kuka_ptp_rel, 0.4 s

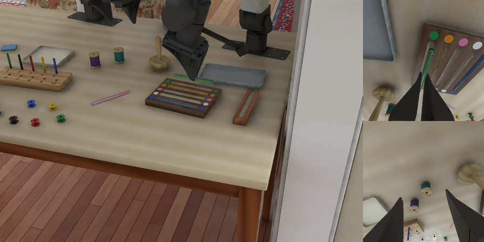R joints 48 15 88 72 91 46, 261 -34 896, 8 5 -100, -4 100 5, 75. L joints 9 10 110 57 73 -77, 367 244 828, 1 -29 -96, 100 6 -1, 8. Camera 1263 689 1366, -73 -39 -56, -46 89 -2

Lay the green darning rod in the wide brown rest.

L: PTP_REL {A1 0.50, A2 -0.01, A3 2.20, A4 -2.81, A5 -0.14, A6 -0.04}
L: GRIP(0.0)
